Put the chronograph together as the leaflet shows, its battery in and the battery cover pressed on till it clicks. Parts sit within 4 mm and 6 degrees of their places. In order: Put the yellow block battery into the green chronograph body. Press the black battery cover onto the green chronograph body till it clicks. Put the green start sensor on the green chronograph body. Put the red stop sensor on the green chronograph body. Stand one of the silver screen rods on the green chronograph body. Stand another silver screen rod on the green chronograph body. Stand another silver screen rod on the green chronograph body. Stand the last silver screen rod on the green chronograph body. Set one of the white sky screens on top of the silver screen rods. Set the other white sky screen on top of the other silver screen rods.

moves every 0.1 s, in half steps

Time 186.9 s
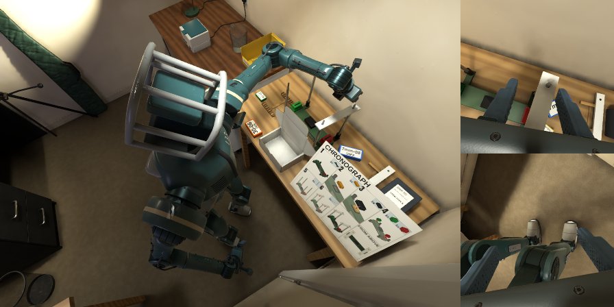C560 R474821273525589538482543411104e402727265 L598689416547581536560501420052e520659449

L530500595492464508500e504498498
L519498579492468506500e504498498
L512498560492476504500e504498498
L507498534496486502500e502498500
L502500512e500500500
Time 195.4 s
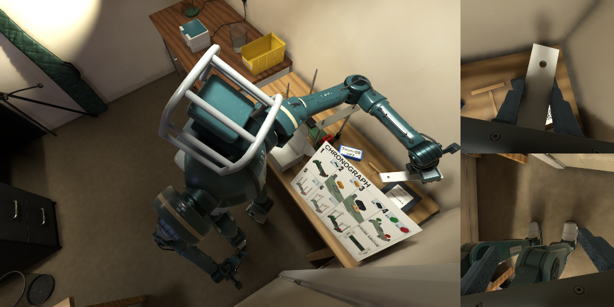C560 R472821261538589524446543427104e403727283 L650709331549587501504499400035e589663398

L492388475500538496500
L488390481499538494500
L487406487499532494500
L489426492500524496500
L494460496
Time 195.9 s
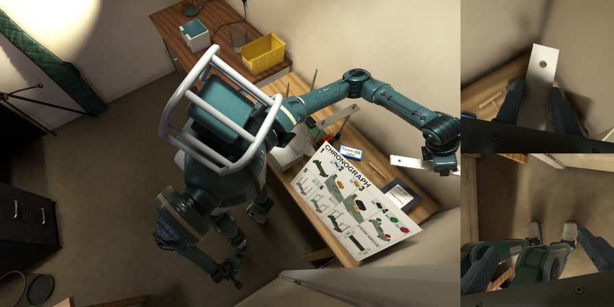C560 R472821261538589524447543427104e403727283 L647685327551585487476500403035e588658400

L497486499500504500500
L500500500
hold
B500500501
B498499506
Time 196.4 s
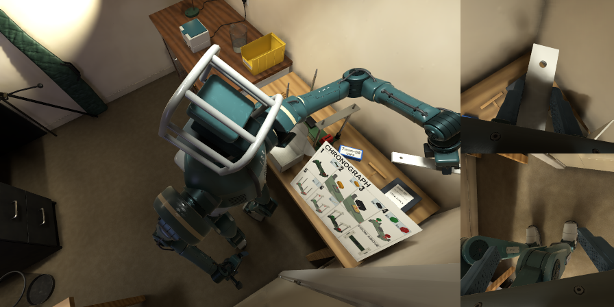C560 R472821261538589524447543427104e403727283 L647682327551585485472500404035e588657400

B495498516
B492497529
B489496541
B486495551
B484494560
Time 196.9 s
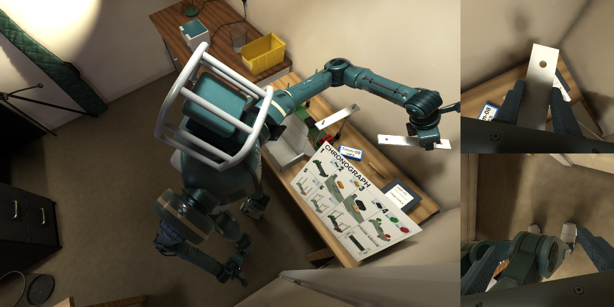C560 R476821264535589529457543420104e405727278 L641682353553585492486500401035e575658415

B482493568
B480492574
B479491578
B479491580
B479491580
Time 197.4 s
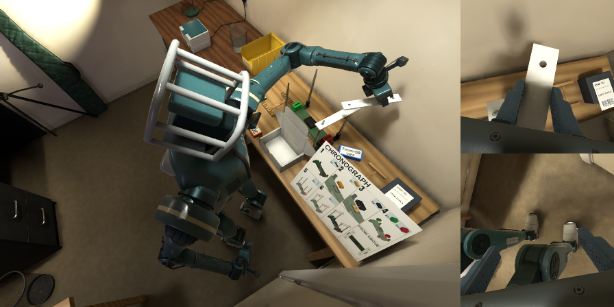C560 R484821272525589537480542412104e411727266 L617682403553585507513500401035e539658443

B479491579
B480491575
B481492570
B483493562
B486495554
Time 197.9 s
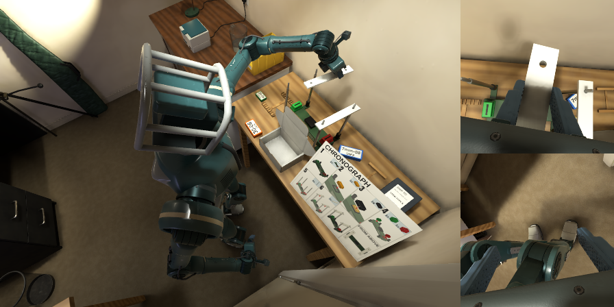C560 R489821281515589543504542410104e420727256 L585682441549585520538500407035e497658461

B489496544
B492497532
B494498520
B497499509
hold
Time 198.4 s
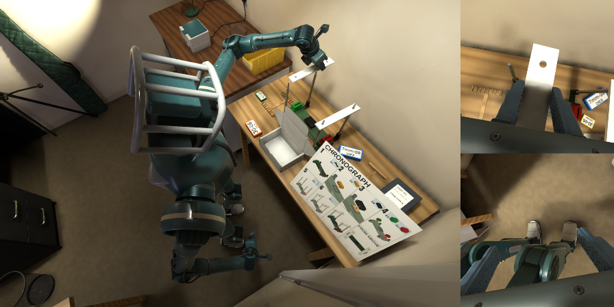C560 R490821284512589544511543410104e425727253 L572682452547585524546500411035e479658464

hold
L495520494
L489540488499498502500
L486550485
L488546486
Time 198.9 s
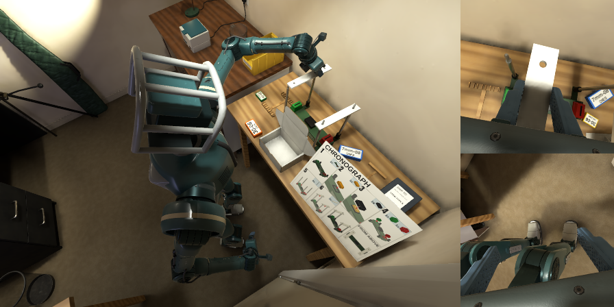C560 R490821284512589544511543410104e425727253 L570690449547585524546500411035e478659465

L492530491
hold
hold
hold
L498506527
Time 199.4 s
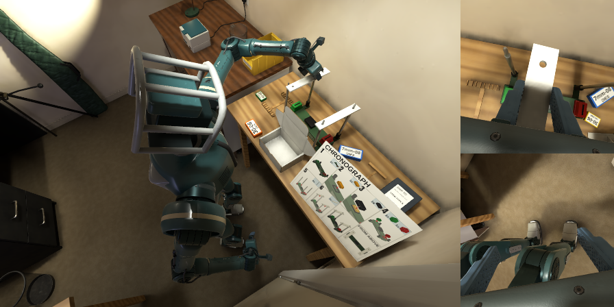C560 R490821284512589544511543410104e425727253 L569692449547585524546500411035e477660465

L494512555
L492514571502498501500
L493514565502498501500
L495520544
L496524526
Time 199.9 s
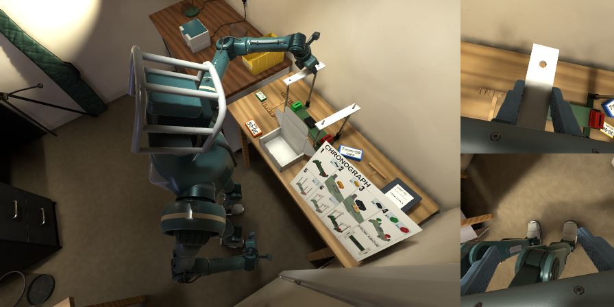C560 R490821284512589544511543410104e425727253 L568697463546585525547501412035e471660467

L498516512
hold
hold
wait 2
L498502501
L498504501
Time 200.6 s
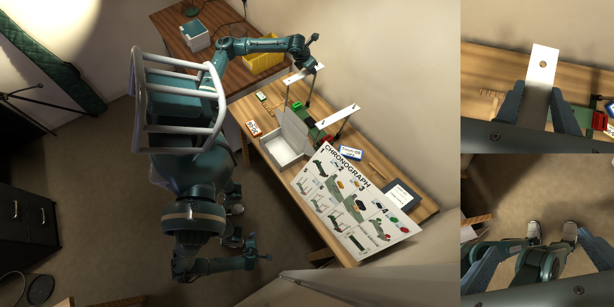C560 R490821284512589544511543410104e425727253 L567699465546585525547501412035e470660467

L498508499
L500510500
L500512500
L500512500
L500510500
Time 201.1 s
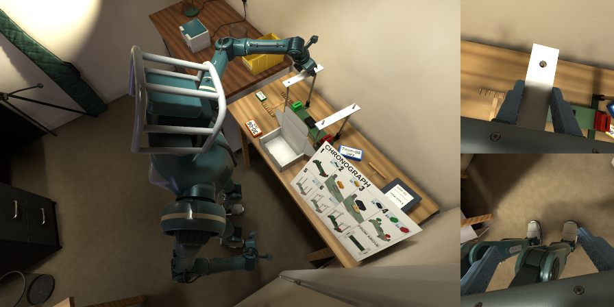C560 R490821284512589544511543410104e425727253 L567701464546585525547501412035e469661468

L500506500
hold
hold
hold
L500510500
L500520500
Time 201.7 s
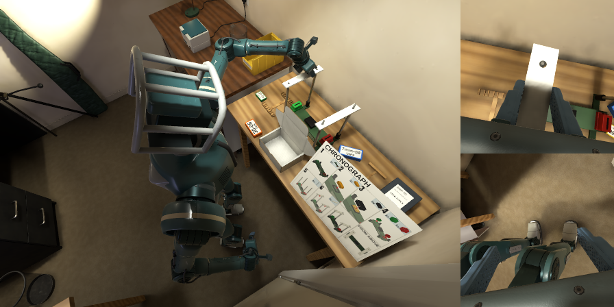C560 R490821284512589544511543410104e425727253 L567703464546585525547501412035e469661468

L500524500
L500522500
L500518500
L500514500
L500510500
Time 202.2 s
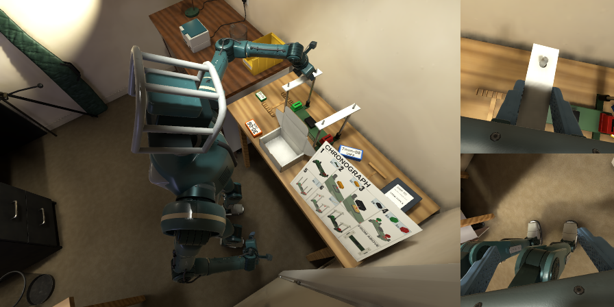C560 R490821284512589544511543410104e425727253 L567708465546585525547501412035e469662468

hold
L500502500
hold
hold
L501500498500500500517
hold
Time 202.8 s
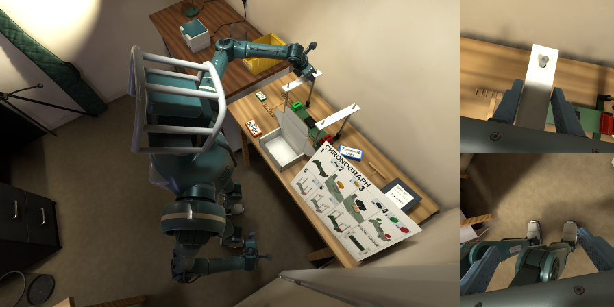C560 R490821284512589544511543410104e425727253 L567709464546585525547501412043e469662468

hold
hold
hold
hold
L498484499
L496466499
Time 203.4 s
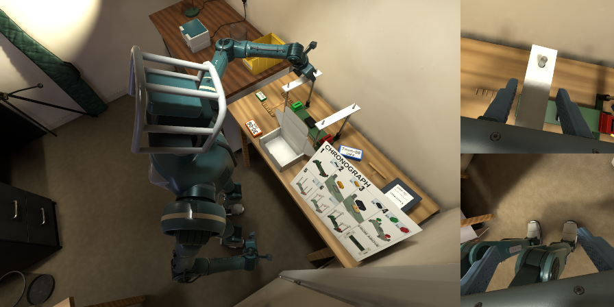C560 R490821284512589544511543410104e425727253 L567707464546585525547501412052e469662468

L492446498
L487434494
L468428482
L446432469
L425450457
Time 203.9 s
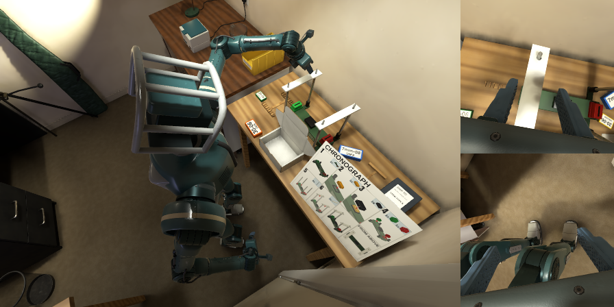C560 R490821284512589544511543410104e425727253 L559690459546585525547501412052e465659469

L413468449
L408478443499500502500
L410482444
L421486451
L438490463
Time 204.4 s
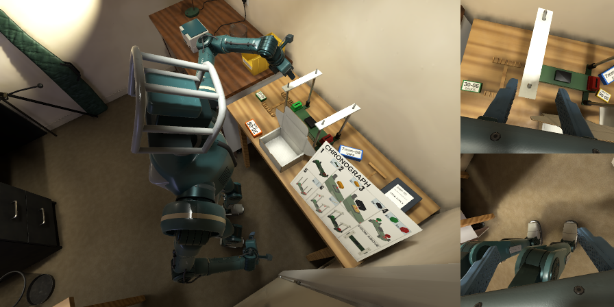C560 R490821284512589544511543410104e425727253 L537684446546585526547501412052e450656470

L466494480
L490498493
hold
hold
hold
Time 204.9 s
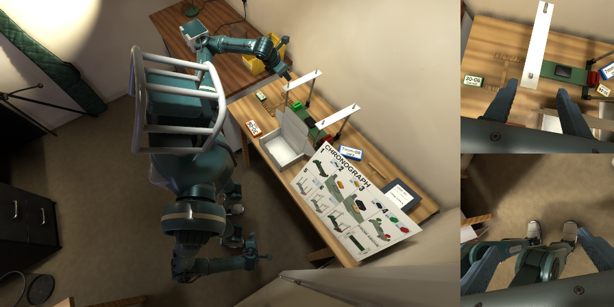C560 R490821284512589544511543410104e425727253 L534684444546585525547501412052e448656470

hold
hold
hold
hold
hold
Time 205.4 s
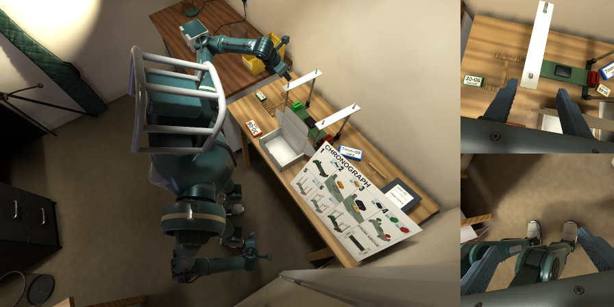C560 R490821284512589544511543410104e425727253 L534684444546585525547501412052e448656470

done
